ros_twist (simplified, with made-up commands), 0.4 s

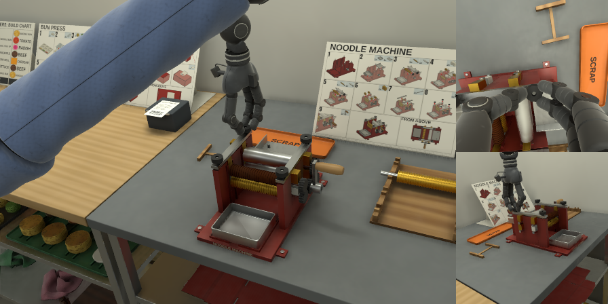R 561 -728 183, 1 0 -100, 72 -69 0, 16, tips 0 -19 175, 15 19 177, -15 19 177. Base. Camera -506 -666 760, 85 -1 -52, -7 -99 -11

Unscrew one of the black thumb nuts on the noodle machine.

twist: {linear: {x: -0.004, y: -0.004, z: 0.001}, angular: {x: -0.01, y: 0.00, z: 1.83}}
gripper: {position: 0.000}
thumb: {thumb_x: 0.000, thumb_y: 0.007, thumb_z: -0.003}
index: {index_x: 0.000, index_y: -0.007, index_z: -0.001}
middle: {middle_x: 0.000, middle_y: -0.004, middle_z: -0.001}
cmd_vel: {linear: {x: 0.000, y: 0.000}, angular: {z: 0.000}}
